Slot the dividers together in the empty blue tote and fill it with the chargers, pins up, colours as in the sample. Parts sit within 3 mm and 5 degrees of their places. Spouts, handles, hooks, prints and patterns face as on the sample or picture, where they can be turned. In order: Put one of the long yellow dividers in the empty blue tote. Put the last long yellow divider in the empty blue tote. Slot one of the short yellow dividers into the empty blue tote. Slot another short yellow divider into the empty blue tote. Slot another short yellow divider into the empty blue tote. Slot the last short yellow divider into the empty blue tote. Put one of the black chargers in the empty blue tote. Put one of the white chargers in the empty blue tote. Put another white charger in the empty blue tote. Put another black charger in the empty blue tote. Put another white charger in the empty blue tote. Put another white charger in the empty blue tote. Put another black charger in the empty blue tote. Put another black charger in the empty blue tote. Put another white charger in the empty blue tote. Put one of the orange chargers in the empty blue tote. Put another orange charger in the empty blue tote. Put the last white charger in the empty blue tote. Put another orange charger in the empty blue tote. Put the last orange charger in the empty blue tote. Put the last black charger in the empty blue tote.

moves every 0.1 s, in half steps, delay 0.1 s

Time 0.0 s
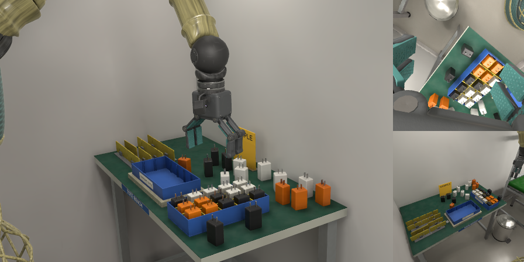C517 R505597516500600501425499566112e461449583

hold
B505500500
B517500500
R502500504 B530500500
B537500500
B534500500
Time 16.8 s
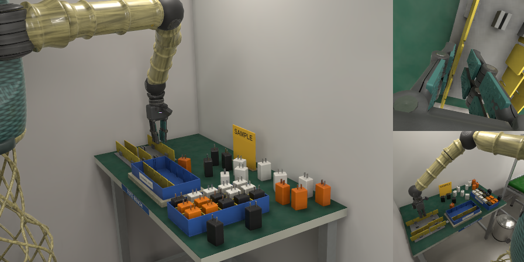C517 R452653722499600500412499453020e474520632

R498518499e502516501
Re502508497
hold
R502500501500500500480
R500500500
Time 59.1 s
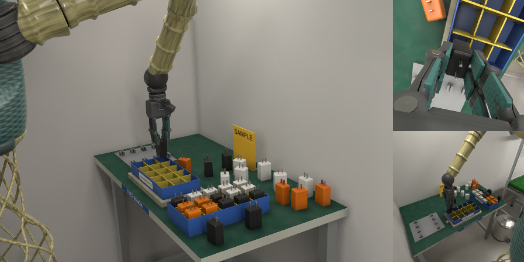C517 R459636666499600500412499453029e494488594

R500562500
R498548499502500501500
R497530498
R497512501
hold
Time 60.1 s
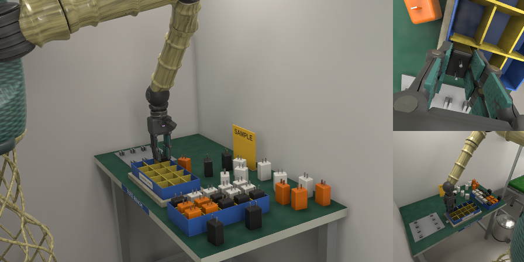C517 R459650666499600500412499453032e494498600

R500496500
R500494500
R499490502
R499472502
R505454499500500500518e504470477
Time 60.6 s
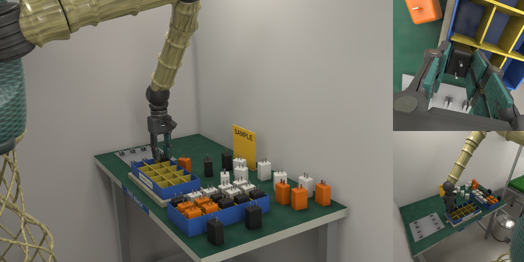C517 R459649666499600500412499453033e494497600

R530448492e514472455
R561454486500498500500e520476440
R592470481500492500500e525490431
R608488476500484500500e528504426
R615496476500480500500e526518434
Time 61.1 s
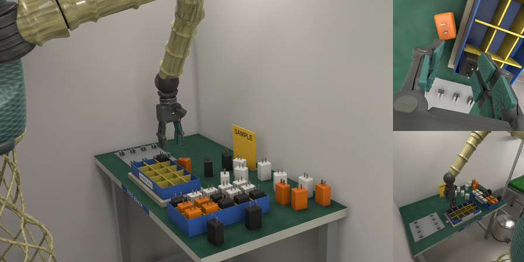C517 R471638663499600501413499451051e498491587

R614498478498480499500e524522438
R612500477498478499500e521524443
R612502477501476498500e519528446
R613504475501478498500e516528452
R612506477501480498500e514532460
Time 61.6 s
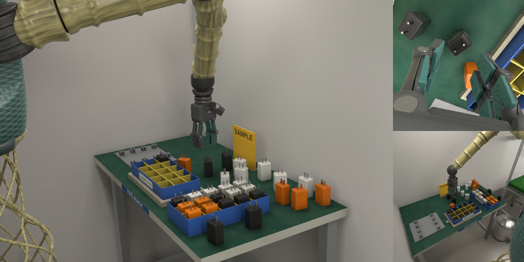C517 R503637656499600500425499434051e504497569

R603508481501482498500
R587514481501488498500
R560518488499494497500
R536520493
R514512499500498500500
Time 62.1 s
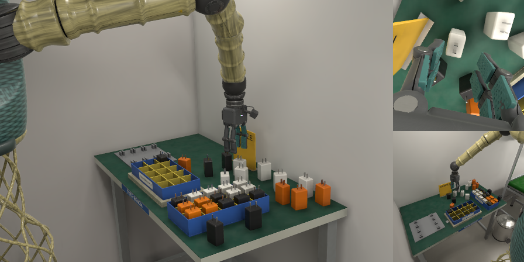C517 R529641651499600500435500424051e507505562

hold
hold
R498500499
hold
hold
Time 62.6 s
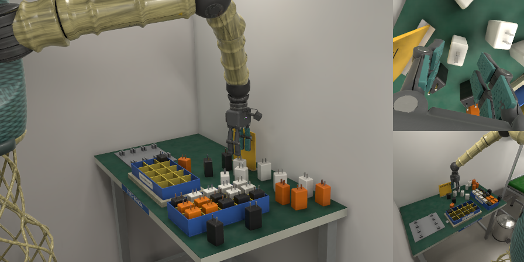C517 R531643650499600500435500424051e507507562

hold
hold
R497498501
R496498502
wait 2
R498498499
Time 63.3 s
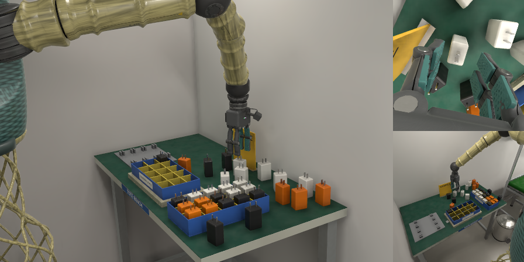C517 R531643651499600500435500424051e507506563

hold
R499510502500498500500
R498534503500494500500e501526510
R498546503500492500500e501534510
R500542500
R500528500
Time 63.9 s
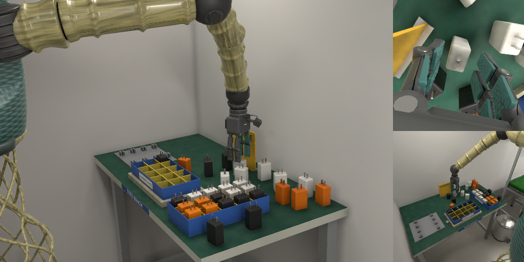C517 R531650651499600500438499421051e507511564

R497510501
hold
hold
R500498500500500500466
hold
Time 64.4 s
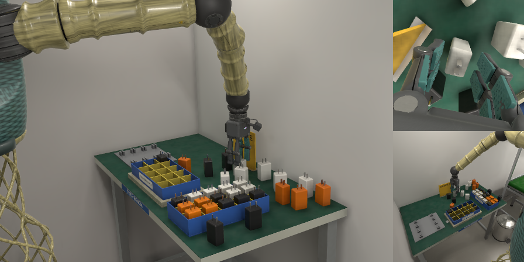C517 R531652651499600500438500421051e507513565

hold
hold
hold
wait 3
R497472501
R493442501501502498500
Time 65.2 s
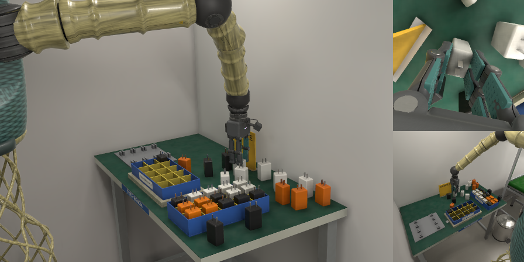C517 R531652651499600500438499421029e507513565

R476416502500506500500e499446474
R453404506498512499500e495436472
R425416510498514499500
R401438513499516502500
R388460514499516502500
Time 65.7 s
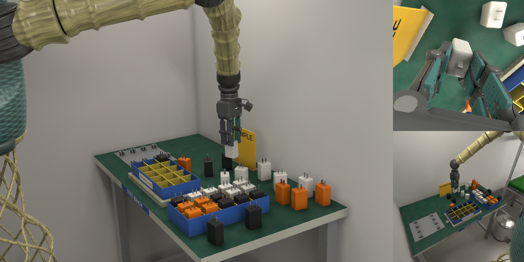C517 R521632652500600501433501426029e506498560

R382476513499518502500e487460523
R377488513499518502500e486472536
R379496514501518503500e484472544
R378498516502518501500e480476555
R378500516500518500500e478478559
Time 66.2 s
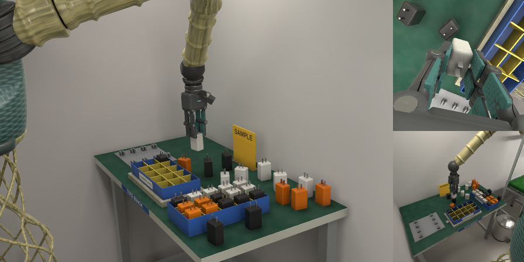C517 R489626656499600501421500438029e502486568

R378500516499516502500e475478564
R382502513499514502500e474482566
R392512512500512500500e476496567
R409524510502510501500
R440530508501506503500
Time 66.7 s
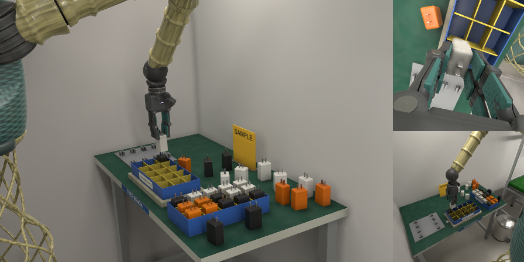C517 R454628660500600501413500451029e494482590

R470530504
R488520500
hold
hold
hold
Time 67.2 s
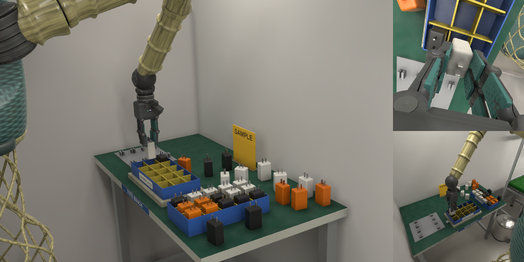C517 R448633660499600501412499453029e493485594

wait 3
R500500500
hold
R500500500
hold
hold
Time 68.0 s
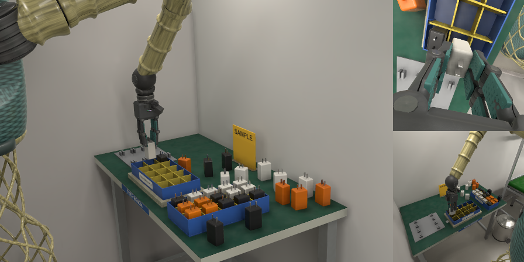C517 R448633660499600501412499453029e493485594

R500524500499500502500
R500552500e507544516
R500564500499500502500
R500562500
R500548500
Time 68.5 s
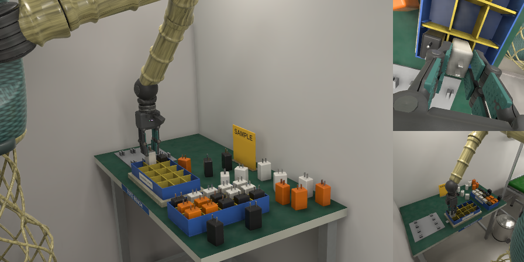C517 R448645660497600500412497453029e494492598

R498528499
R498512499
hold
hold
R500502500500500500510
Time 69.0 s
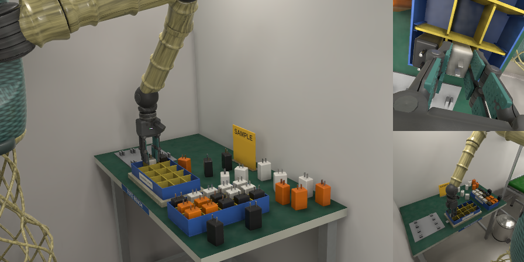C517 R448650660497600500412498453029e493497601

R500500500500500500504
R500498500
R499496502
R499494502
R500490500
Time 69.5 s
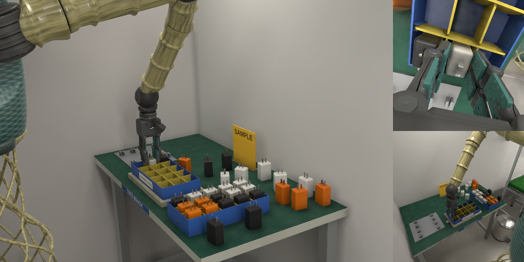C517 R448650660497600500412498453033e493497601

R500472500e504484484
R503456499500500500518e504472477
R524456495500504500500e508468466
R550466489500508500500e515476453
R581482484498522499500e525492440
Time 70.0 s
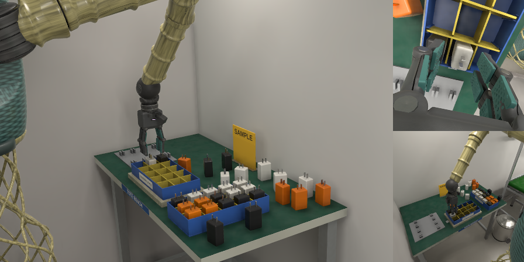C517 R454640659497600501410498456051e495490593

R604494479498538499500e527502432
R614500478500548500500e525506432
R614500478498554499500e522506437
R612500477498558499500e518510448
R610500477499560497500e515510453
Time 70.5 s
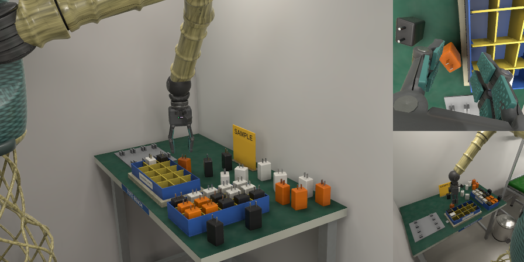C517 R481640654497600500400497494051e501491578

R609500479499562497500e513510457
R607502478498562499500e511510460
R607502478498562499500e509512468
R606500480499562497500e508512474
R609498479499560497500e508514474
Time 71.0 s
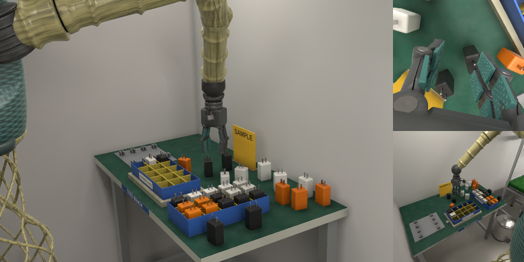C517 R515640647498600500418498557051e505495564

R610500480499558497500e506518481
R609502479499552497500e505518487
R602502482499546497500e505522491
R588504483501536498500
R572504486501526498500
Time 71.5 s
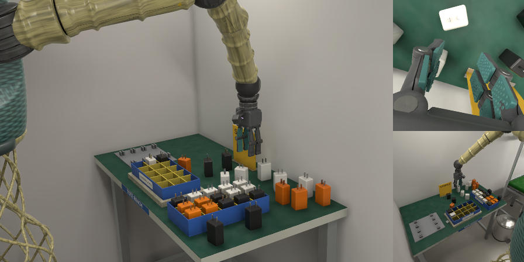C517 R541641642499600500450499587051e507500561

R553506489499514497500
R536510493
R517506498
R504502500500500500500
hold
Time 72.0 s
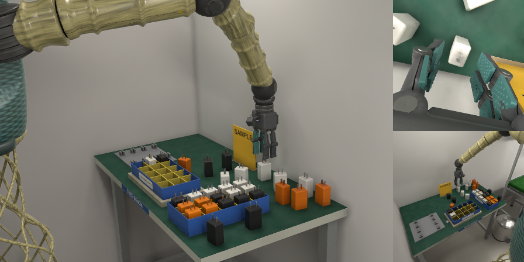C517 R552643640499600500458499591051e507506561

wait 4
R497498501
hold
R497498501
hold
hold
R497522501500506500500
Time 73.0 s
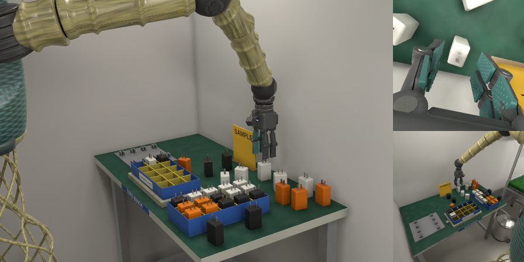C517 R552643640499600500458499591051e507506561

R496544502500510500500e501530514
R496548502500508500500e502534517
R499536502e501526514
R499518502e500514504
R497504501
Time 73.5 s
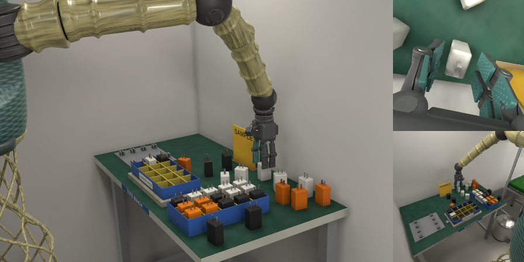C517 R552653640499600500463499593051e507512565

hold
R499498502500500500466
R499498502
hold
hold
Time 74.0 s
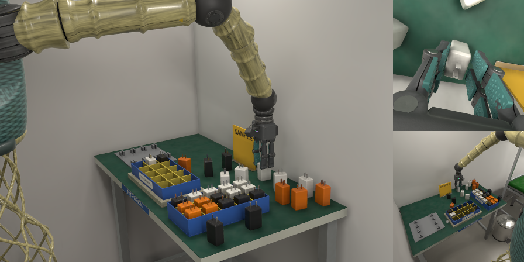C517 R552653640499600500463499593029e507512565

hold
hold
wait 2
R498470499501498498500
R493438501501494498500
R473412503498482499500e498440471
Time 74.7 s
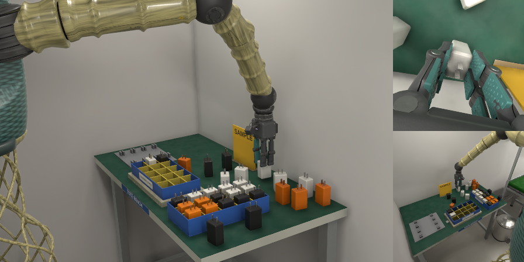C517 R552649640500600501462499592029e507511564

R449404505497470501500
R421418510499460502500
R396440512499454502500e490440481
R383464516499452502500e491456492
R377480517499448502500e491466504
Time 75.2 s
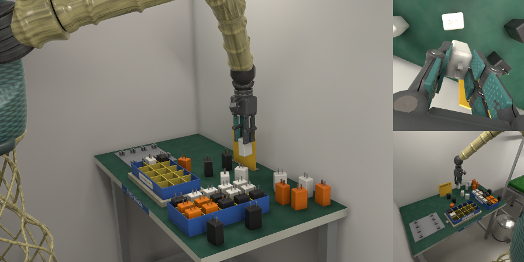C517 R532628642500600501433499575029e506492556

R374492515499446502500e491474511
R374496515500444500500e491478520
R374498516500442500500e490482529
R374498516499442502500e490484538
R375498517499444502500e488486546
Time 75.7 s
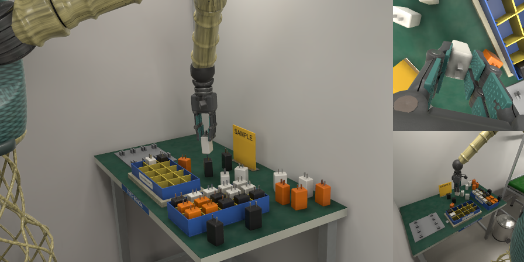C517 R498626647500600500405500530029e503484561

R375498517499444502500e486486549
R375498517499446502500e483488555
R375498517499448502500e480490563
R375500517499452502500e477490569
R378502516499456502500e474494575
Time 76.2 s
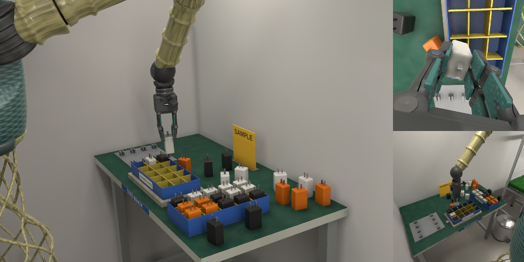C517 R464626651500600499402500479029e498480576

R386512514499462502500e473502576
R404524512502470501500e478514570
R436532507502484501500
R469532505501494503500
R490520501
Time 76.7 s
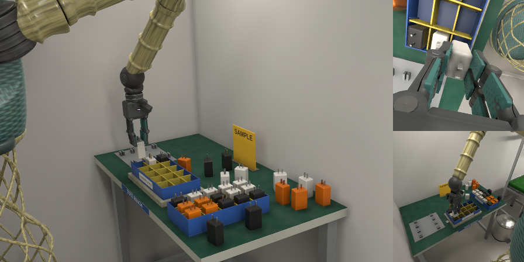C517 R439632654500600499412500453029e491482596

R498506499500500500500
hold
hold
hold
hold
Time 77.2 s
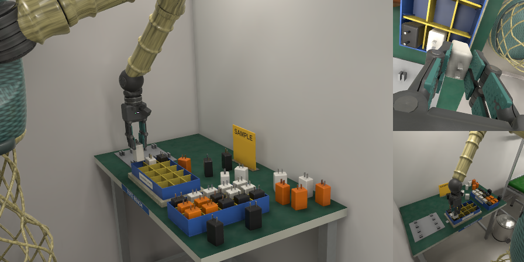C517 R438634654500600499412499453029e491484598

hold
hold
R500498500
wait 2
R501526498499500502500
R501554498500500504500e507548511
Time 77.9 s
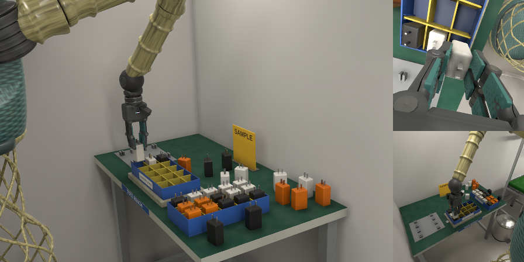C517 R438634654500600499412499453029e491484598

R500568500500500504500e506558517
R500564500e502552522
R498548499e503540515
R497530501
R497512501
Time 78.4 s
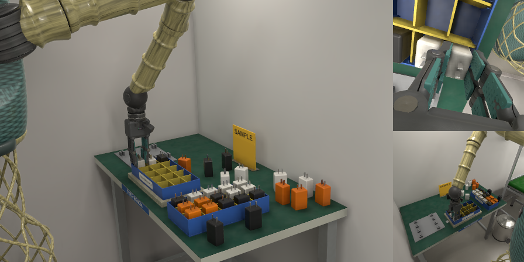C517 R439650654497600499412497453029e492498603

hold
R500504500
hold
R500504500500500500510
R500504500500500500504
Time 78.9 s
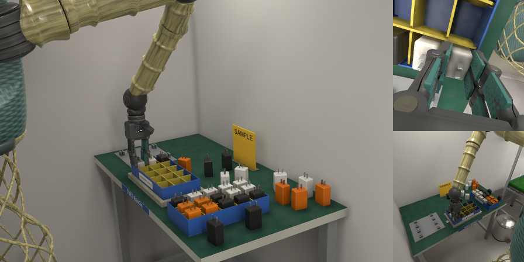C517 R439650654497600498412497453029e492498603

R500500500
R498496499
R500496500
hold
R500490500
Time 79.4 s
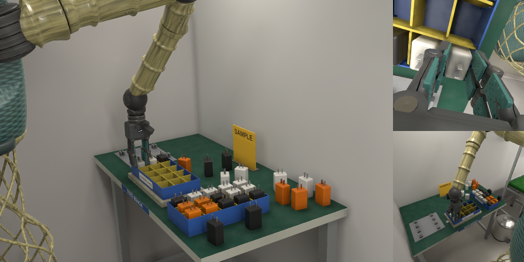C517 R439650654497600498412497453033e492497603

R500470500
R502450501500500500518
R516446504e506462469
R539454508500502500500
R574472512500506500500
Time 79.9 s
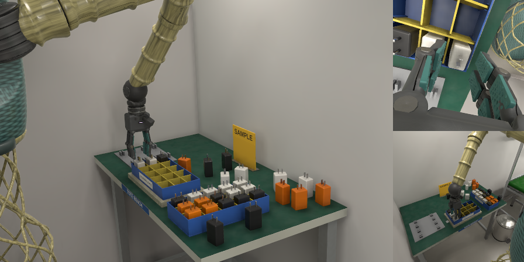C517 R440641654497600499412497453052e492490599

R602486519500506500500e523498448
R613494520500508500500e525512448
R615498520501510498500e521514455
R615500520501510498500e517516462
R614500521501510498500e516520468
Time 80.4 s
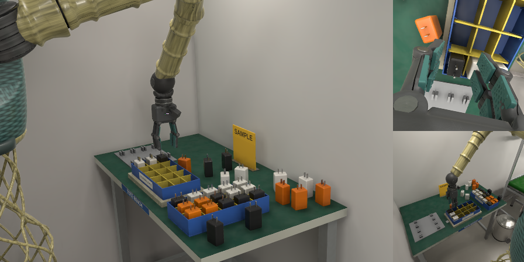C517 R467637659497600499409497459051e498490585

R613500523502510497500e515526474
R616500522500510496500e513526477
R615504520501510498500e512530484
R613506520501508498500e509532492
R604510520502506497500e507536499
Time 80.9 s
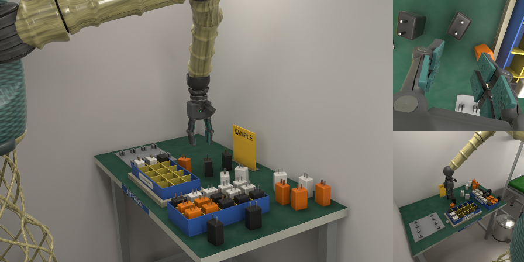C517 R502638665498600500405498469051e503499577

R589514518502506497500e505536503
R563518515e503534506
R537520507
R514514503
hold
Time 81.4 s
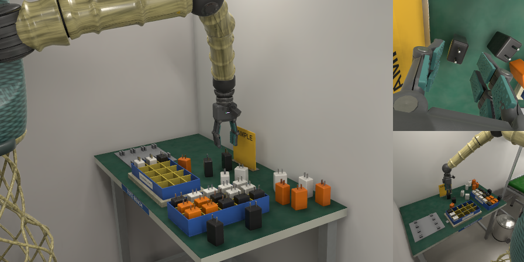C517 R520642669499600500404499472051e504507578

R497498501
hold
hold
hold
R496522500500504500500
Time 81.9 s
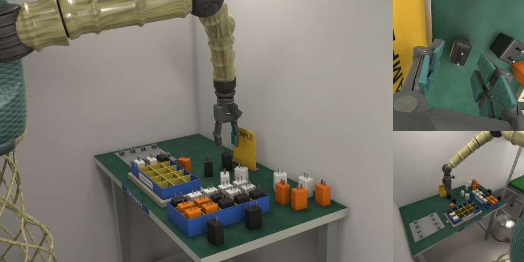C517 R521642669499600501404500472051e504507578

R492544498500508500500
R494548499
R497536501500502500500
R498520499
R498506499
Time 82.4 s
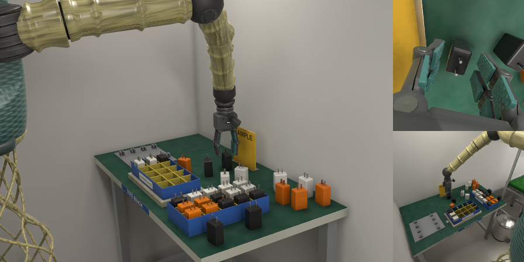C517 R520651669499600501403499476051e503512582

hold
R499498502500500500466
hold
R500498500
hold
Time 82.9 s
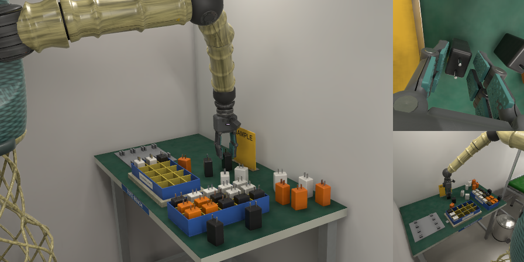C517 R520652669499600501403499476029e503513582

hold
hold
R498472499e502484488
R494442499500498500500e503462479
R478414494500494500500e502442471
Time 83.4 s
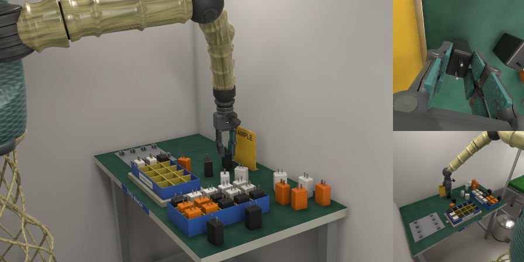C517 R520646668499600501403499475029e503508580

R457402487498492499500e499426465
R429412480500488500500e496426466
R405436473499486502500e494434471
R391464470499486502500e492448482
R385484467499486502500e491462495
